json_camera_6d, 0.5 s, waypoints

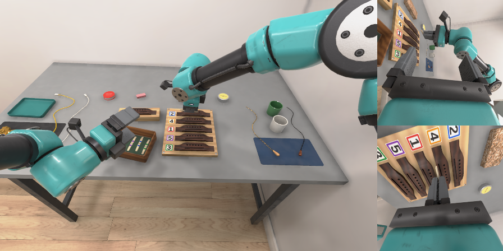R 3 -66 712, -10 53 84, 6 -84 53, 2. L -166 -2 513, 56 -55 63, 34 -54 -77, 94. Camera 583, 4 -68 -73
{"right": {"position": [0.003, -0.066, 0.712], "rotation": [-0.993, -0.104, -0.048, 0.062, -0.844, 0.533], "gripper": 0.002}, "left": {"position": [-0.166, -0.002, 0.513], "rotation": [-0.757, -0.643, 0.114, 0.340, -0.537, -0.772], "gripper": 0.094}}

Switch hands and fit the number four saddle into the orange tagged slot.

{"right": {"position": [0.010, -0.068, 0.727], "rotation": [-0.998, 0.003, -0.063, -0.035, -0.859, 0.511], "gripper": 0.000}, "left": {"position": [-0.166, -0.002, 0.513], "rotation": [-0.756, -0.645, 0.114, 0.340, -0.536, -0.772], "gripper": 0.094}}
